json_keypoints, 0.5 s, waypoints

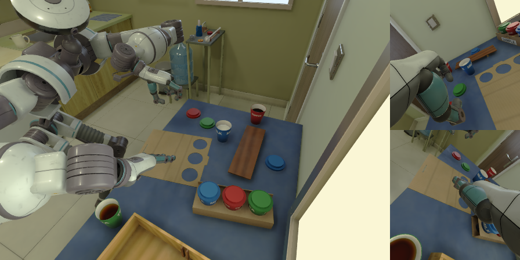R 556 -529 93, 5 -7 -100, 44 90 -4, 32, tips 73 128 92, 37 174 124, 6 186 130. L 590 -140 141, 32 -6 -95, -93 15 -32, 29, tips 24 -24 135, 25 -92 135, 8 -54 93. Camera 725 -859 631, -4 74 -67, 100 3 -3
{"right": {"points": [549.2, -520.6, 213.0, 544.3, -552.1, 94.5, 567.2, -505.8, 92.5], "thumb": [72.8, 128.0, 91.6], "index": [36.9, 173.9, 124.0], "middle": [6.4, 186.3, 130.3]}, "left": {"points": [552.0, -133.0, 255.1, 567.0, -136.2, 133.6, 612.8, -143.7, 149.3], "thumb": [24.3, -23.7, 134.7], "index": [24.6, -91.8, 135.0], "middle": [8.3, -54.4, 93.4]}}

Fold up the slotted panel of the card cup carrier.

{"right": {"points": [526.7, -529.1, 129.7, 529.5, -563.1, 11.8, 540.5, -512.8, 8.8], "thumb": [72.0, 128.0, 91.3], "index": [38.1, 177.5, 119.4], "middle": [6.4, 189.4, 125.3]}, "left": {"points": [468.2, -221.4, 202.7, 493.7, -227.5, 83.0, 537.5, -237.3, 102.9], "thumb": [24.5, -23.5, 133.6], "index": [24.2, -92.0, 135.3], "middle": [8.4, -54.5, 92.9]}}
